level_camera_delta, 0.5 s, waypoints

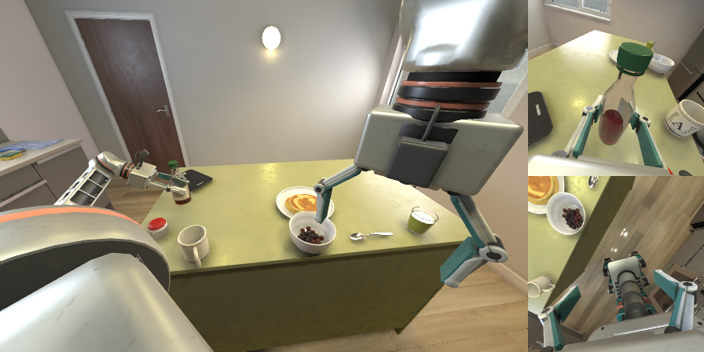R 155 208 170, 0 100 0, 78 0 -63, 144. L -344 407 622, 87 47 17, 19 0 -98, 51. Camera 545, 0 50 87, 100 0 0

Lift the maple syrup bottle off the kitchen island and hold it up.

R503484528509588502412 L584476468509515505491
